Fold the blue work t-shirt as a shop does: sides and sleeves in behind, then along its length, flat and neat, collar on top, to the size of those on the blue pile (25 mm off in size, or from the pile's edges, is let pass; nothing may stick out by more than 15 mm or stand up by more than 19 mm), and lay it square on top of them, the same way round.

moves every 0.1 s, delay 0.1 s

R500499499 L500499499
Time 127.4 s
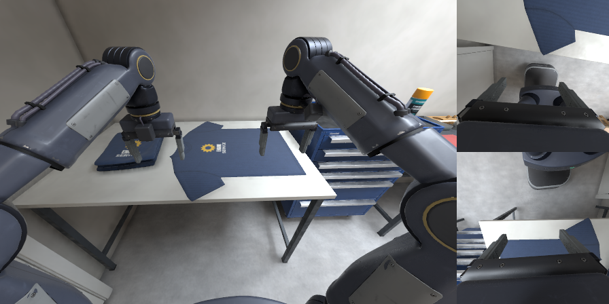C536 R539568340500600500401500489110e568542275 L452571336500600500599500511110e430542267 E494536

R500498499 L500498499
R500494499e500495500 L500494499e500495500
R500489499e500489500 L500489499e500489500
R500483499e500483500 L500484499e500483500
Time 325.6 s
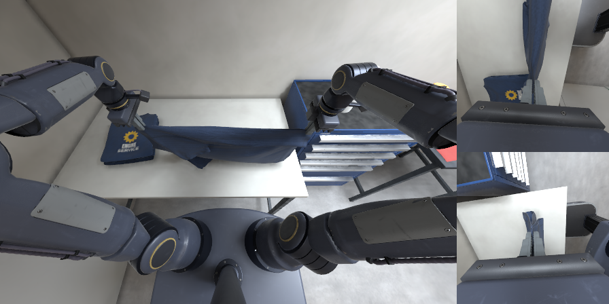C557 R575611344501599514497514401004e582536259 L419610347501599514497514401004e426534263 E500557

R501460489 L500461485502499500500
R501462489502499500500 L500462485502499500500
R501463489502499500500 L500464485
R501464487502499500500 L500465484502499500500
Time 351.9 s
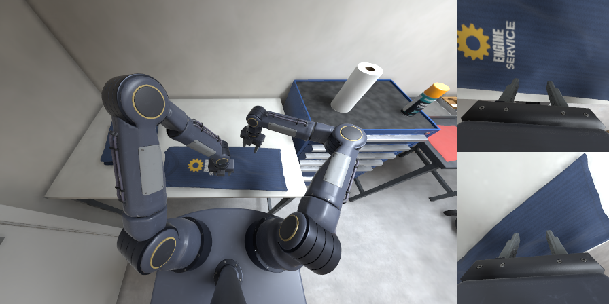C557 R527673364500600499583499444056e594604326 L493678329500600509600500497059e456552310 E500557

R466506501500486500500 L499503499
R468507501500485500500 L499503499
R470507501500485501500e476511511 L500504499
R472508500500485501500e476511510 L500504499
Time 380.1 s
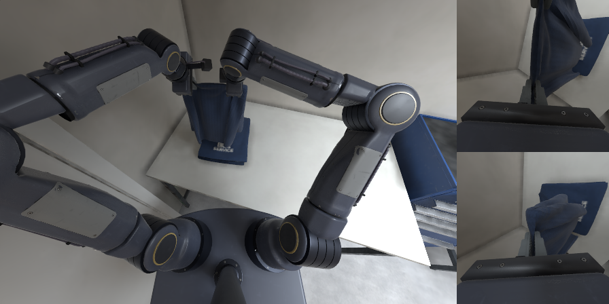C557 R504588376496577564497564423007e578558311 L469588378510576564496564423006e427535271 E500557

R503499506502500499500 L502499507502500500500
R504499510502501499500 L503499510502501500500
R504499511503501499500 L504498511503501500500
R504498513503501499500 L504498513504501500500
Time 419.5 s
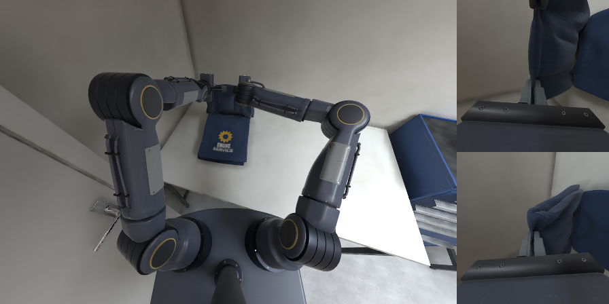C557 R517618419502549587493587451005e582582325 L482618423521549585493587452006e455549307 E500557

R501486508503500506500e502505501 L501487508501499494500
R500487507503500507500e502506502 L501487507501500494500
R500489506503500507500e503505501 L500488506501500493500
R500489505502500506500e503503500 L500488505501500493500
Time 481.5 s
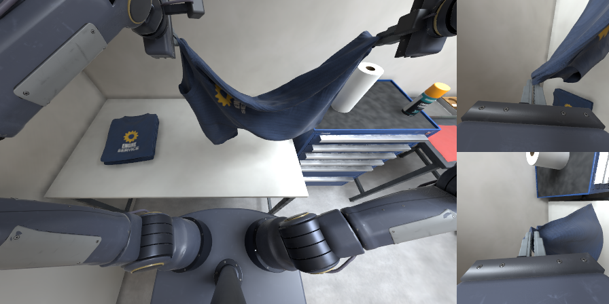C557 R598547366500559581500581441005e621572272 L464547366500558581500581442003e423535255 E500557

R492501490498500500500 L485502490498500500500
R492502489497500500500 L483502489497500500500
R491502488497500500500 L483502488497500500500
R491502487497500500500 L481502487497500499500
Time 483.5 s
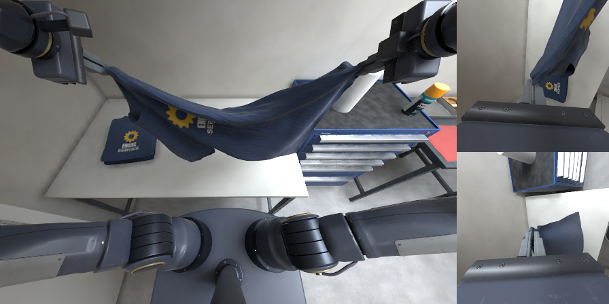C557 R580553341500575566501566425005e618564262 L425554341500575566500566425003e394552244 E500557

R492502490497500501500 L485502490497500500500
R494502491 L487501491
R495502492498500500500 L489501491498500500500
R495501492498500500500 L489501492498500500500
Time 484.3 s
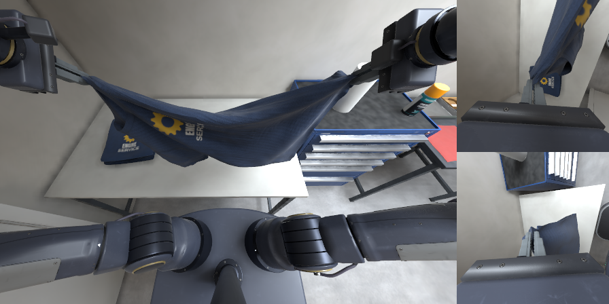C557 R575555335500578562500562422005e617562259 L415556335500579562500562421003e390557241 E500557

hold
hold
hold
hold
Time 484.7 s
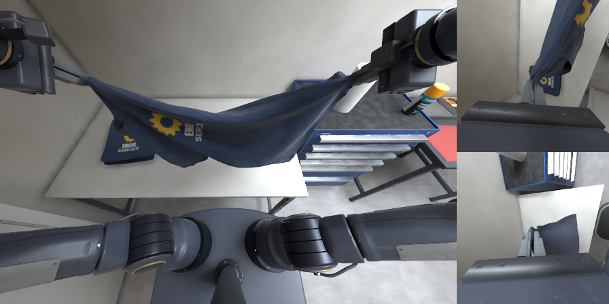C557 R575555335500579562500562421005e617562259 L415556334500579562500562421003e390557241 E500557

R501500499 L501499500
L502499500
R501500499
hold
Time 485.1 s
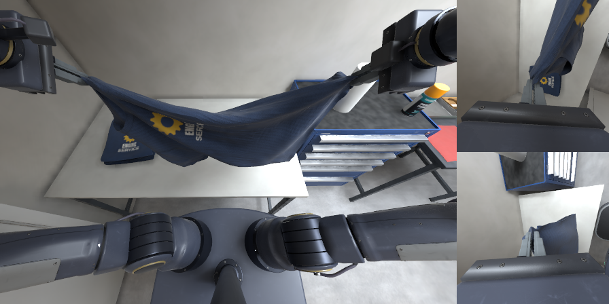C557 R575555335500579562500562421005e617562259 L415556335500579562500562421003e390557241 E500557

hold
hold
hold
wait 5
B496500500
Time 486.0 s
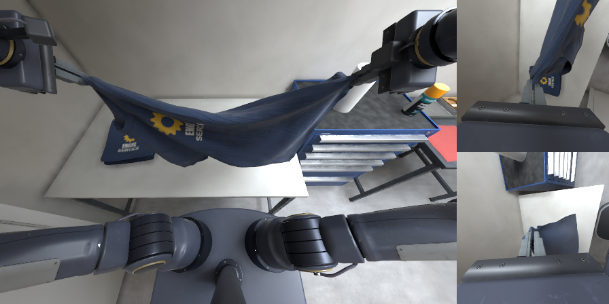C557 R575556335500579562500562421005e617562259 L415556335500579562500562421003e390557241 E500557

B484500500
B468500500
B453500500
B447500500
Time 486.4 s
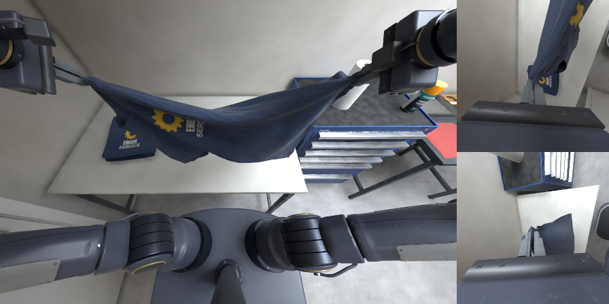C557 R575556334500579562500562421005e617562259 L415556334500579562500562421003e390557242 E500557

B446500500
B455500500
B467500500
B485500500
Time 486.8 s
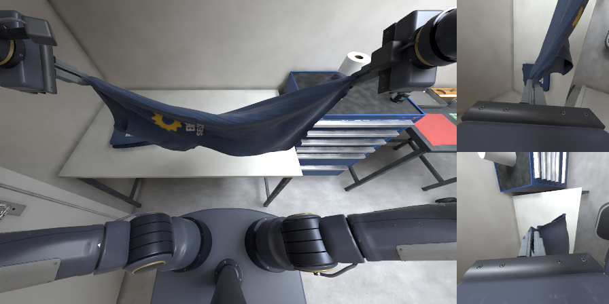C557 R575555335500578562500562422005e617562262 L415555335500578562500562422003e390557244 E500557

hold
hold
R500500501499500500500
hold
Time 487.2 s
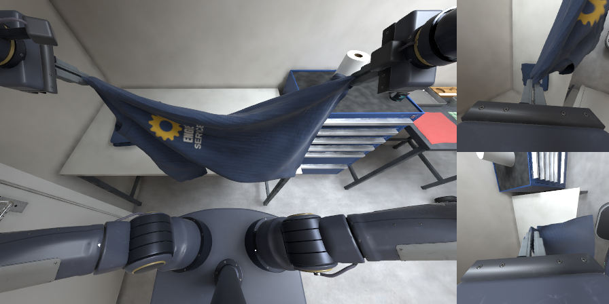C557 R575556335500579562500562421005e617562258 L415556335500579562500562421003e390556241 E500557

hold
hold
hold
hold
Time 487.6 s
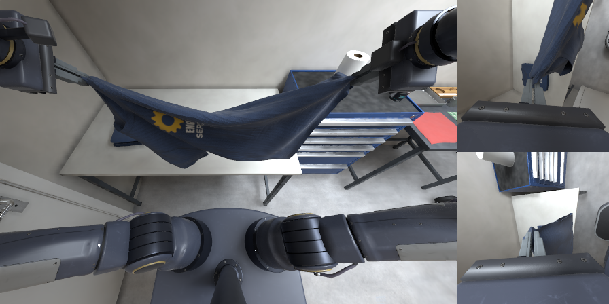C557 R575556335500579561501561421005e617562259 L415556335500579562500562421003e390557241 E500557

hold
hold
hold
hold
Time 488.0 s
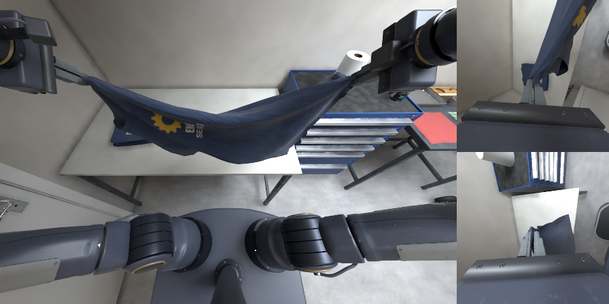C557 R575556335500579561501561421005e617562259 L415556335500579562500562421003e390557241 E500557

hold
hold
hold
hold
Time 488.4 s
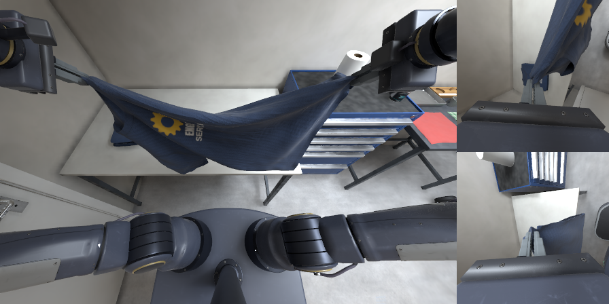C557 R575556335500579561501561421005e617562259 L415556335500579562500562421003e390557241 E500557

R501504499499500500500 L499504499499500500500
R501508499498500500500 L497508499498500500500
R502512500497500500500 L496512500497500500500
R502514500497500500500 L496514500497500500500
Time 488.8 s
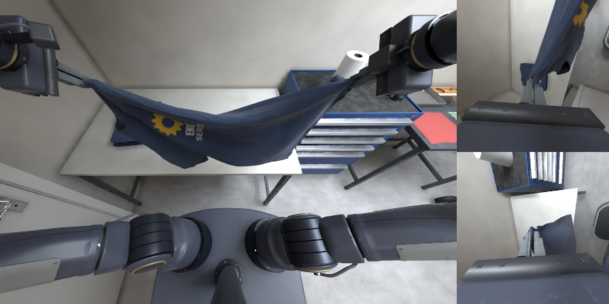C557 R575558335500580560501560420005e617562259 L415558335500580560500560420003e390557241 E500557

R502517500496500500500 L496517500496500500500
R502520499495500500500 L495518499496500500500
R502522499495501501500 L495520499496500500500
R502523499495501501500 L495523499495500500500e496504500
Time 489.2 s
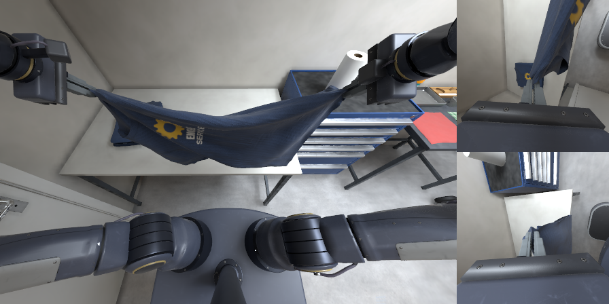C557 R576566335500583555501555417005e619565259 L413565335500583556500556417003e389558240 E500557

R501525499494500500500 L496525499494500500500e496504501
R501527499494500500500 L498527499494500500500
R501528499494500500500 L499528499493500500500
R501529498493500500500 L500529498493500500500
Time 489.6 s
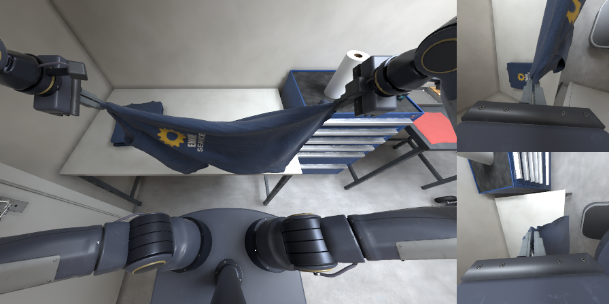C557 R577577335500587549500549413005e621568259 L412576335500587549500549413003e388559240 E500557

R500529498492500500500 L500529498493500500500
R500530498492500500500 L500531498492500500500e500499504
R500530498492500500500 L500530499492500500500
R500531498492500500500 L500531499493500500500
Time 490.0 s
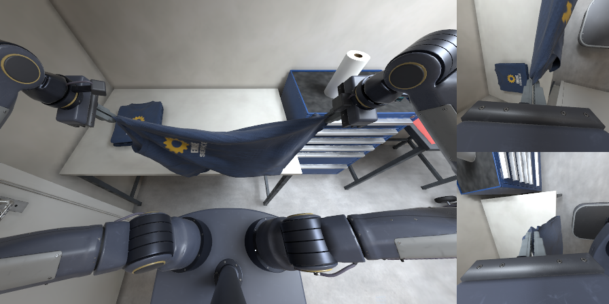C557 R577589335500592539500539408005e622570259 L411589335500592539500539408003e389559241 E500557

R500530499493500500500 L500530498493500500500
R500530499494500500500 L500530498493500500500
R500529499494500500500 L500528499494500500500e501498507
R500529499494500500500 L500528499495500500500e500499507
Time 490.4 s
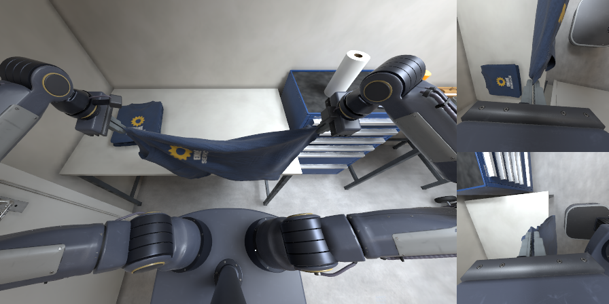C557 R577602335500596529500529404005e624572261 L411602335500596529500529404003e390557243 E500557

R500526500495500501500 L500527499495500500500e500498508
R500523500496500501500 L500524500495500500500
R500520500496500500500 L500520501496500500500
R500518502496500500500 L500518502497500500500
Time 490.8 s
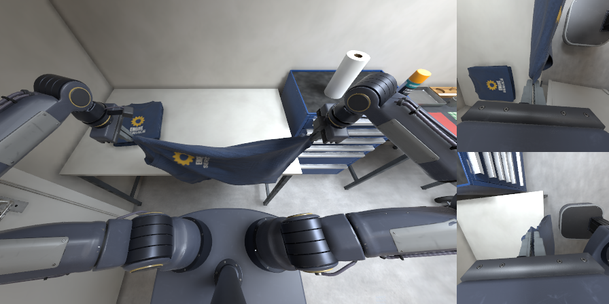C557 R577614335500597523500523403005e625574263 L411614335500598522500522402003e390556246 E500557

R500514505497500500500 L500515505498500500500
R500512508498500500500 L500512508498500500500
R500510509498500500500 L500509509498500500500
R500507508 L500507508
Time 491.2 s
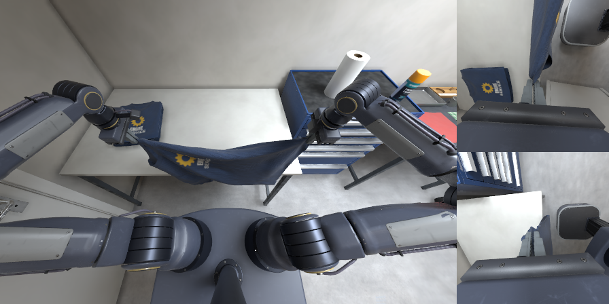C557 R577620338500598518500518402005e625575266 L411620338500598518500518402003e391554251 E500557

R500503504
L500500501500500500500
L500499499
hold
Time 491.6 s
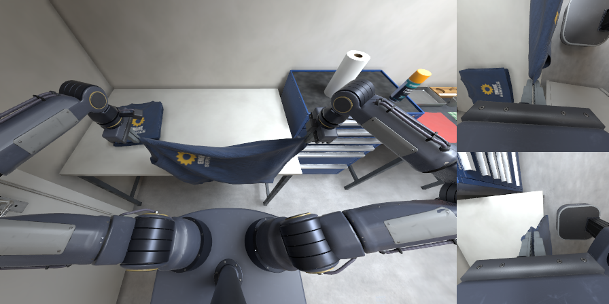C557 R577621340500598518500518402005e624575269 L412621340500598517500517402003e391554254 E500557

hold
hold
hold
hold
